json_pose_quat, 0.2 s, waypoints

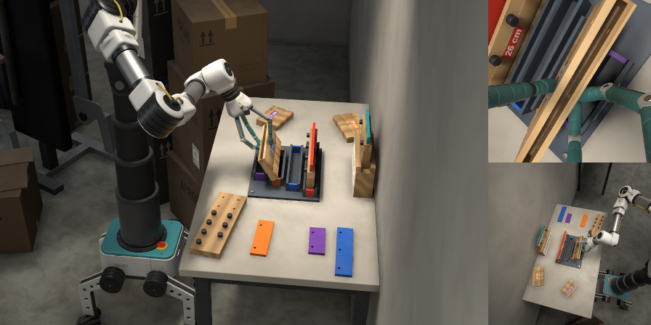R 490 -139 108, 50 0 -86, -86 -1 -50, 17, tips 0 -22 199, 6 10 196, -5 10 196. Base. Camera 669 -2069 1381, -10 82 -57, 99 13 0
{"arm": {"position": [0.490, -0.139, 0.108], "rotation": [0.183, -0.685, 0.680, -0.185], "gripper": 0.017, "thumb": [0.000, -0.022, 0.199], "index": [0.006, 0.010, 0.196], "middle": [-0.005, 0.010, 0.196]}, "base": [0.000, 0.000, 0.000]}

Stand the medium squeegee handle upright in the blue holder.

{"arm": {"position": [0.508, -0.137, 0.122], "rotation": [0.061, -0.697, 0.712, -0.061], "gripper": 0.003, "thumb": [0.000, -0.004, 0.193], "index": [-0.002, -0.002, 0.192], "middle": [0.004, -0.002, 0.191]}}
